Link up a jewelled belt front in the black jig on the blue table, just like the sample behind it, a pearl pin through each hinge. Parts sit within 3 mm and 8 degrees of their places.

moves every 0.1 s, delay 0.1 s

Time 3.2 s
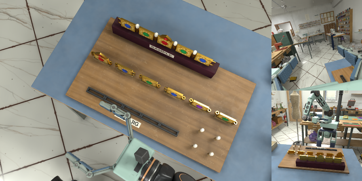C575 R466680273417507555555496583138e479606202

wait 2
B500497502
B501494504
B501492506
B501489508
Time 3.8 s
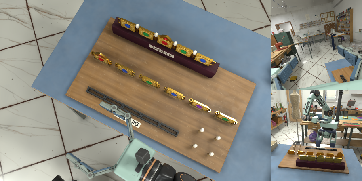C575 R467680272417507555554495584138e480606202

B501487509
B502484511
B502482513
B502479515
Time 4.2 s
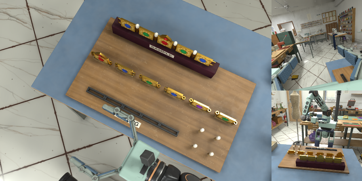C575 R469680270415507552552496585138e484606200

B502478516
B503475517
B503473519
B503471520
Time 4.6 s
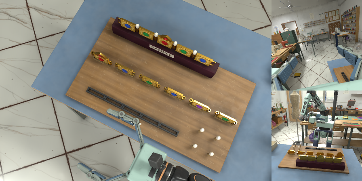C575 R473680266412507548547496588138e491606198

B504470521
B504468522
B504467524
B504466525
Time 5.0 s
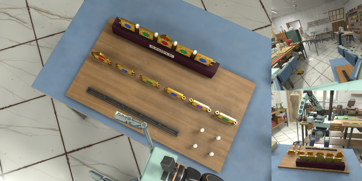C575 R479680262409507542541496591138e501606195

B504464525
B504463526
B505463527
B505462527
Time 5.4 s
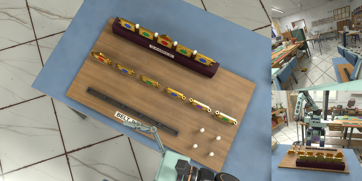C575 R485680257406507534534495594138e513606192

B505461527
B505461527
B505461528
B504461528
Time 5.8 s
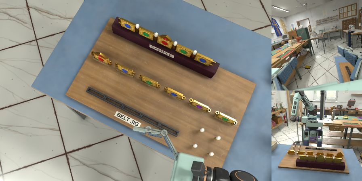C575 R493680253404507526526495596138e526606191

B504461528
B505461527
B505462526
B504463526
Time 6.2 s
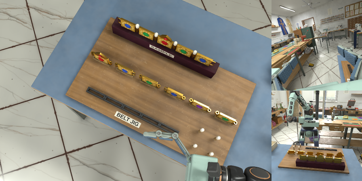C575 R501680250402507518518495598138e539606190

B504465526
B504466525
B504467523
B504468522
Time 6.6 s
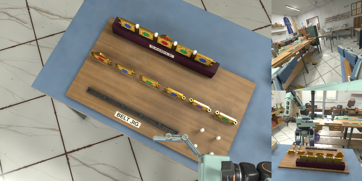C575 R508680247401507510510496599138e551606191

B504470521
B503472520
B503474519
B503475517
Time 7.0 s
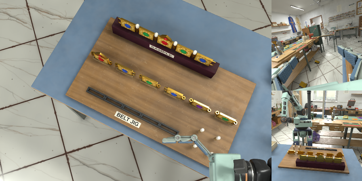C575 R515680245400507504503496600138e562606192

B502477516
B502480515
B502483513
B502485510
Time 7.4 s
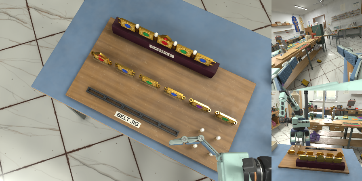C575 R520680244400507499498495600138e569606193

B501487508
B501490507
B501493506
B501495504
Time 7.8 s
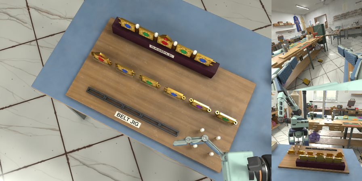C575 R523680244400507496496495600138e574606194

hold
hold
hold
R500499503500500500485
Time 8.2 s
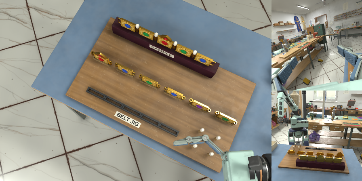C575 R523680244400507496496496600138e575606195

R502498507500501499470
R503504515499502498500
R505512524499504497466
R507520533499506495500
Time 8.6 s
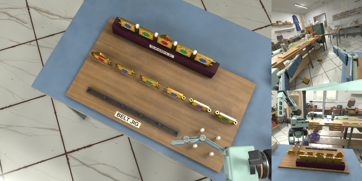C575 R524681249400509498497496600108e575607196

R508524538498508493478
R507527540497509491500
R508530542497510490476
R508530543497512489500
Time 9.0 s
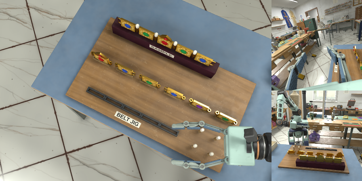C575 R528692265402521508508500600077e576612202

R508529541497512489477
R507529541497512489500
R507530542497512489476
R508531541498512489500
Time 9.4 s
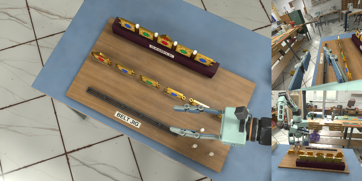C575 R531705284409536522525502597048e574617208

R508531541498512489500
R507531540498511490500
R506530538498509492500
R506527533498507494500
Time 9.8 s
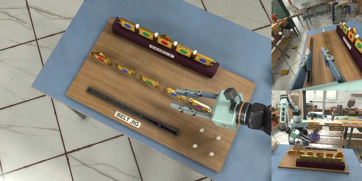C575 R535718301420550534539501592034e571623215

R505523526499505495500
R503516515500504497500
R502511507
R501505503
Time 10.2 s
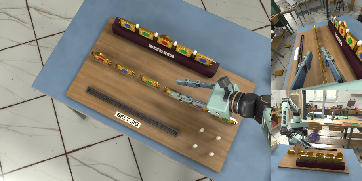C575 R536727311425554538545500589034e569631221

hold
hold
R500500499
R501501499500500500497
